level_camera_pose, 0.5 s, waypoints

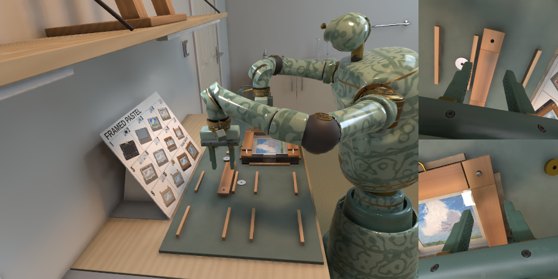R 173 451 1154, -1 100 -1, 19 1 98, 45. L 0 437 808, 1 100 0, -98 1 20, 45. Base. Camera 531, -4 40 92, 100 10 0
R543613539499600499519501598045 L500609452501600500402501520045 B500500500

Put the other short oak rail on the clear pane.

R543609539499600499519502598045
